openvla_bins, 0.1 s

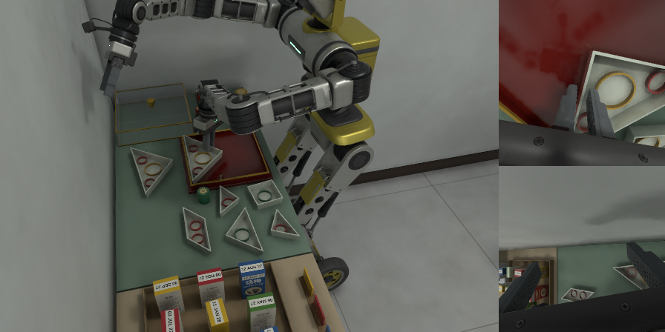R -369 -199 1087, -34 93 13, -39 -27 88, 110. L -137 -69 1425, -7 81 59, -52 48 -71, 14. Base. Camera 1720, 0 -73 -68

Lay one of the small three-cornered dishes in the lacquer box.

128 128 128 128 128 128 255 128 125 124 128 128 128 33 128 128 128
